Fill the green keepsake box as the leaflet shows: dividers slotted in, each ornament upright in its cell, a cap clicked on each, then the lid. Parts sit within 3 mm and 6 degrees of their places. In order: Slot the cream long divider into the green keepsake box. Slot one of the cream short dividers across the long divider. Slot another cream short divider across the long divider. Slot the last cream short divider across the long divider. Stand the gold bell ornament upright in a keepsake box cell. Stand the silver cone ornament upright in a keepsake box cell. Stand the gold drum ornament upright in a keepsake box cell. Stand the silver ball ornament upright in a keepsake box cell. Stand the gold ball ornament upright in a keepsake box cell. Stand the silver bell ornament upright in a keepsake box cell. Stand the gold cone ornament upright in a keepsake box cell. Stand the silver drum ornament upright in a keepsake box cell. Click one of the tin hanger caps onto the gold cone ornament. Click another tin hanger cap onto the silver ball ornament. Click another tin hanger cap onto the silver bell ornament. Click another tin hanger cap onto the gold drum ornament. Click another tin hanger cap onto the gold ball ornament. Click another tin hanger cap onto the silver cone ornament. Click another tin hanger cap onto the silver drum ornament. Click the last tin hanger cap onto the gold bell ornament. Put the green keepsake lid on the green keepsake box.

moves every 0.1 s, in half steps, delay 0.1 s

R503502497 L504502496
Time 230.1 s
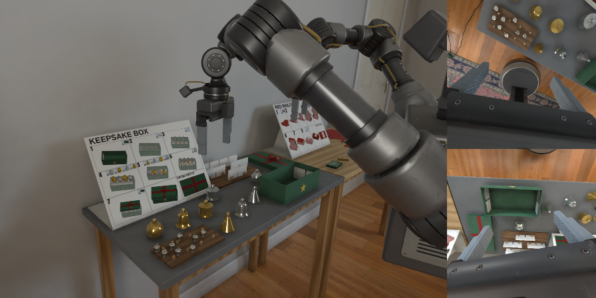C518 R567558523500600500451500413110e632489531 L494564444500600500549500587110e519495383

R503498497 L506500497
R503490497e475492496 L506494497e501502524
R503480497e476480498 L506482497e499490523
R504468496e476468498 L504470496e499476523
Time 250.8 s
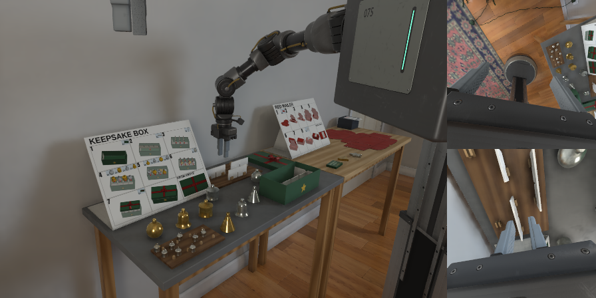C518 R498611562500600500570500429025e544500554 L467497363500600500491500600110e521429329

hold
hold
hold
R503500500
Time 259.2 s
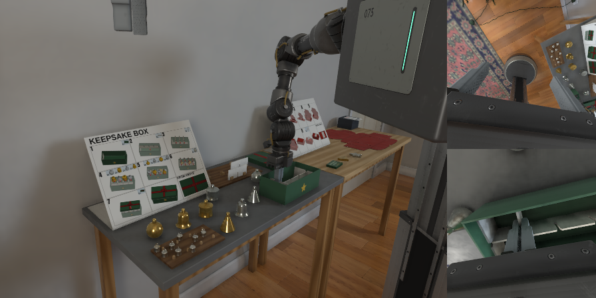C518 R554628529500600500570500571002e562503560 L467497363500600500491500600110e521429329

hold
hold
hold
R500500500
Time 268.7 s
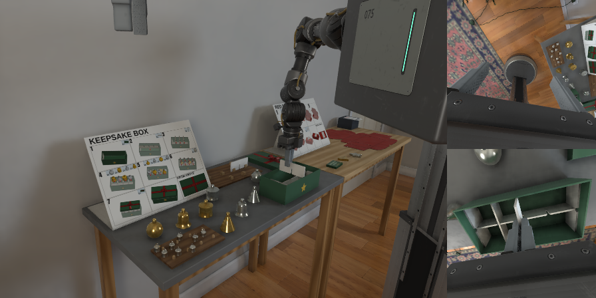C518 R565612540500600500570500572002e580485563 L467497363500600500491500600110e521429330

R501546499
R501546499
R500548497
R500542497
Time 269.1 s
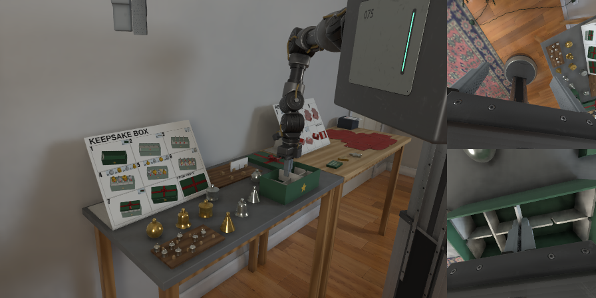C518 R565623540500600500569500572002e574494563 L467497363500600500491500600110e521429330

R500530497
R501516499
R501504499500500500514
hold
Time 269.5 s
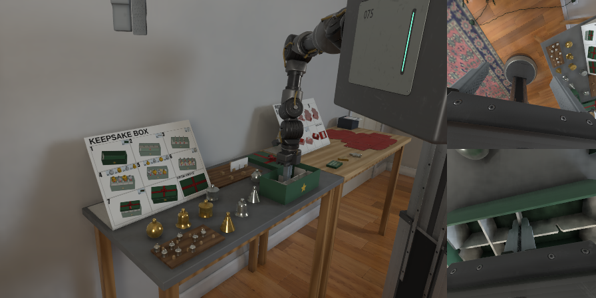C518 R565629540500600500569500572003e570500562 L467497363500600500491500600110e521429330

hold
R500500500
hold
hold
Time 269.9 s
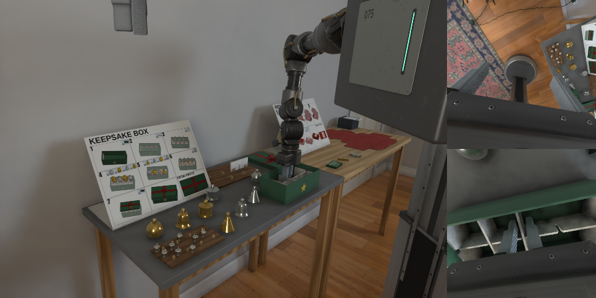C518 R565629540500600500569500572016e570500562 L467497363500600500491500600110e521429330

hold
R501486499
R501468499
R501440499
R501414499
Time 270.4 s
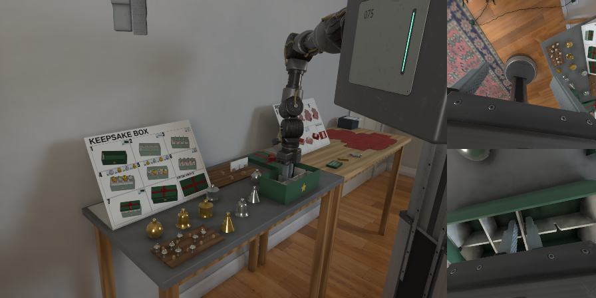C518 R565627540500600500569500572016e571498562 L467497363500600500491500600110e521429330

R500392500e572416506
R497390503500502500500e579420500
R487422512500516500500
R477460528500530500508
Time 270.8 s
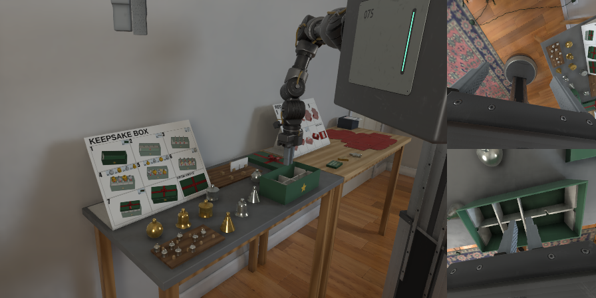C518 R565607540500600500569500572016e584482563 L467497363500600500491500600110e521429330

R466492537499538499500
R461504543499540499500
R459510544500540500500
R463508543500540500500
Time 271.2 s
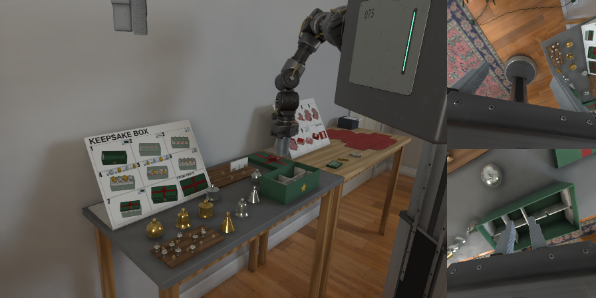C518 R559603547500600500584500554024e587479563 L467497363500600500491500600110e521429330

R465506541500540500500
R462506541501542501500
R461508543501542501500
R461508543500542500500
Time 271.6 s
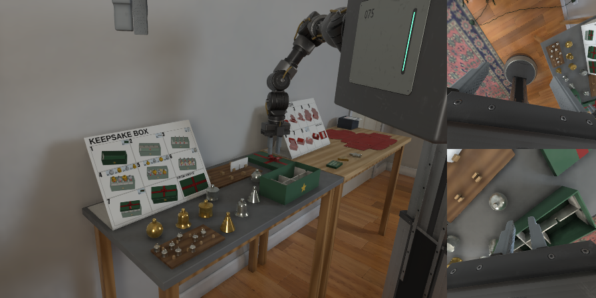C518 R552605555500600499595500531024e584482563 L468497363500600500491500600110e521429330

R461508543500540500500
R462508544501540499500
R463508543501540499500
R462508544501542501500
